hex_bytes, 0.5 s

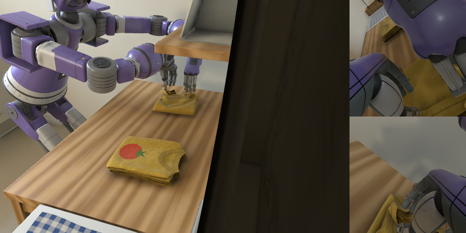R -21 513 1207, 1 100 6, 21 -6 97, 26, tips 15 26 124, 21 67 125, 4 68 125, -13 67 121. L 79 512 1184, 1 100 3, 22 -3 98, 27, tips 15 -26 124, 21 -67 125, 4 -68 125, -12 -68 122. Base. Camera 592, 2 49 87, 100 -3 0

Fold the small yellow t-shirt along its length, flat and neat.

7AD65588D646800801B9480080080080080080080080080080080080083265E8986BA804801B92800800800800800800800800800800800800800800800
